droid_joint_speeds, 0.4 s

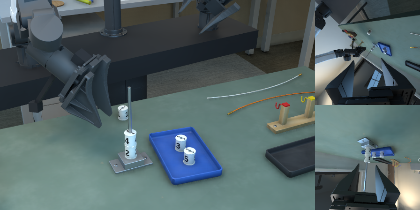R joints -7 6 136 -8 53 -31, 449 -265 102, 65 52 -55, -63 78 0, 46. L joints 22 -28 149 3 49 23, 266 83 197, 34 -84 -43, 51 55 -67, 75. Camera 1138 -552 555, -74 45 -50, 51 86 1

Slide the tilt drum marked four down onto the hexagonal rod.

[-0.07, -0.20, -0.13, 0.52, 0.04, -0.17, 0.39, 0.00, 0.00, 0.00, 0.00, 0.00, 0.00, 0.00]
